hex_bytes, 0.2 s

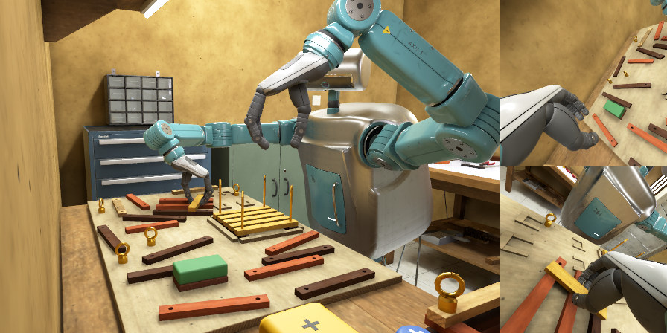R -158 297 1075, 0 100 0, 100 0 -6, 17, tips 15 32 124, 21 64 125, 5 64 125. L 48 62 591, 0 100 0, 99 0 13, 36, tips 15 -21 124, 21 -72 125, 4 -72 125. Base. Camera 338, 0 18 98, 100 -1 0

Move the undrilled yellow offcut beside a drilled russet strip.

80B7F679C800801855F8780180E7FF800800800800800800800800800800800800A0B800800800800800800800800800800800800
